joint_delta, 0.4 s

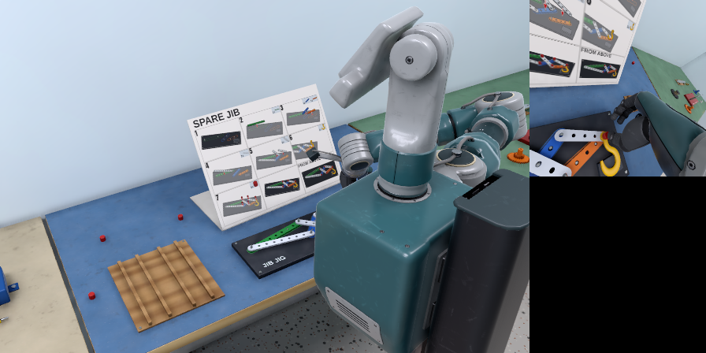R joints 88 79 -108 128 42 -87 111, 426 -347 854, 0 0 -100, 59 -81 0, 19, tips 16 30 124, 24 64 126, 6 64 126, -10 40 66, -21 39 59. Torso joints 647. Base. Camera -286 535 1615, 65 -54 -53, -65 -76 -2

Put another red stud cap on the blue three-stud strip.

R527513535520538466473501t499499500i500499500r500500500l500500500 B500500500
